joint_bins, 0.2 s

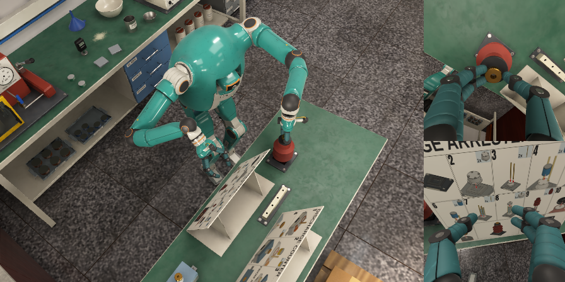R joints 20 71 21 133 -122 77 -56, 494 -366 195, 76 7 -65, 10 -100 1, 59, tips 0 -39 145, 12 38 147, -12 37 146. L joints 116 21 -65 55 89 -102 -166, 563 -48 190, -1 1 -100, 70 -71 -2, 27, tips 0 23 146, 12 -21 147, -12 -22 147. Torso joints 424. Base. Camera 1122 -833 1531, -47 33 -82, 66 75 -8

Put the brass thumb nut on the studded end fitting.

128 128 128 128 128 128 128 121 128 128 128 128 128 128 128 128 128 128 128 128 128 128 128 128 72 128 129 128 128 125 128 128 127 128 128 128 128 128
